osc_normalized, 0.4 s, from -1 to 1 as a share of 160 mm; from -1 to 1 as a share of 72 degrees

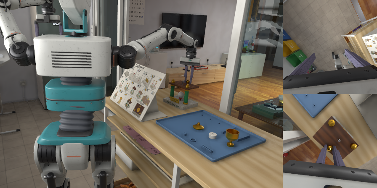R 422 -687 155, 0 0 -100, 40 92 0, 24. L 476 224 382, 0 0 -100, 0 -100 0, 128. Base. Camera -1092 -178 567, 94 -12 -32, -11 -99 5

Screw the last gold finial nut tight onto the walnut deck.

[0.000, 0.000, 0.000, 0.000, 0.000, 0.000, 0.40, 0.000, 0.000, 0.000, 0.000, 0.000, 0.000, -1.00, 0.000, 0.000, 0.000]
